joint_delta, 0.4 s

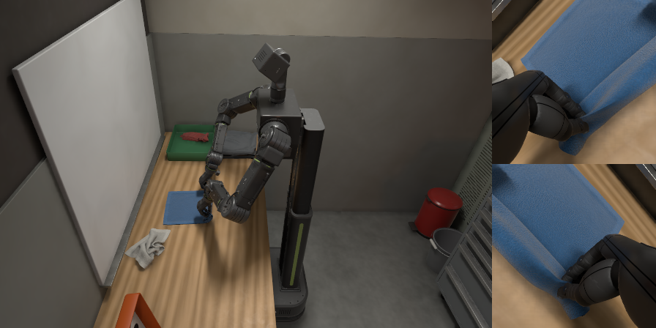R joints 55 39 -112 99 22 -47 87, 381 -129 44, -27 2 -96, 95 17 -27, 3, tips 14 27 106, 18 43 106, 4 42 105, -11 39 102, -23 40 92. L joints 31 29 -82 96 15 -64 77, 372 47 43, -27 -6 -96, -96 6 27, 0, tips 13 -29 105, 18 -42 105, 3 -42 106, -11 -39 103, -23 -40 92. Torso joints 917. Base. Camera 214 1279 1254, -2 -81 -59, -100 1 2

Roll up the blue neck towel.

R583448469405823532305497t505544473i497476486m500489493r500499500l500501500 L569471518415726482383499t506458474i497522488m501514492r500499500l500499500
